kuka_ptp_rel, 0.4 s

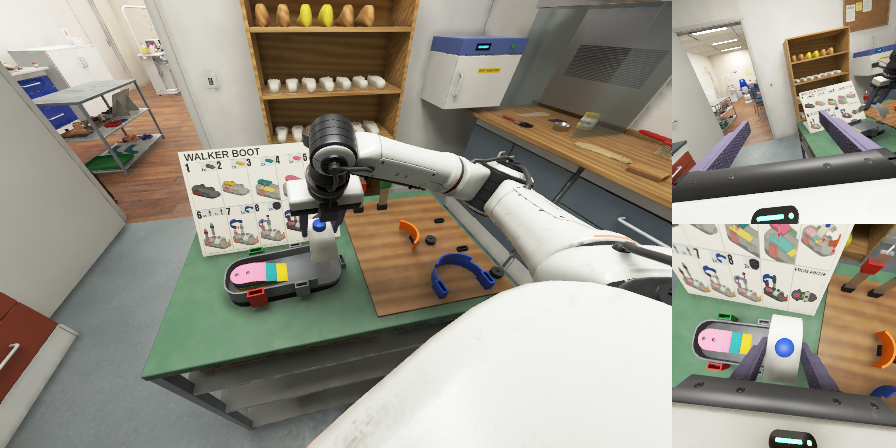R joints 70 50 -60 121 -117 104 82, 478 -235 165, 38 -10 -92, -34 -94 -4, 59. L joints -11 34 70 129 -71 80 -30, 364 392 360, 85 -52 -7, -52 -85 -6, 128. Torso joints 389. Base. Head -35 42. Camera 139 -48 525, 61 -42 -67, -57 -82 0

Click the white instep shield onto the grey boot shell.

R: PTP_REL {A1 2.90, A2 -10.43, A3 -9.58, A4 -5.75, A5 -5.11, A6 -0.60, A7 6.03}
R: GRIP(49.5)
L: PTP_REL {A1 -0.04, A2 -0.14, A3 -0.04, A4 0.06, A5 -0.04, A6 0.00, A7 -0.10}
SET_torso({t1 0.9})
